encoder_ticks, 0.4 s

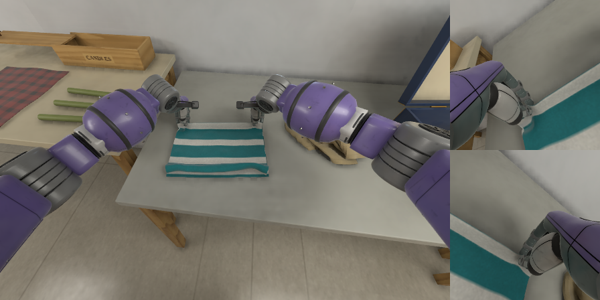R joints 92 25 -76 71 37 -59 54, 666 -105 39, 0 0 -100, 100 0 0, 0, tips 15 44 122, 18 58 125, 4 56 124, -13 53 122. L joints 82 26 -57 72 31 -63 41, 668 144 38, 0 0 -100, -100 0 0, 0, tips 15 -43 123, 22 -55 126, 4 -53 124, -13 -48 122. Torso joints 397. Base. Head 0 52. Camera 172 0 510, 61 0 -79, 0 -100 0
3100,2337,1179,2861,2474,1373,2667,0,15,44,122,18,58,125,4,56,124,-13,53,122,2981,2344,1402,2869,2403,1331,2511,0,15,-43,123,22,-55,126,4,-53,124,-13,-48,122,397,0,0,2048,2048,2641

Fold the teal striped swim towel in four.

3113,2361,1191,2922,2483,1327,2674,0,19,69,109,19,39,117,5,50,121,-13,53,122,2988,2366,1414,2932,2412,1280,2521,0,19,-71,108,19,-34,116,5,-45,120,-13,-48,122,397,0,0,2048,2048,2640
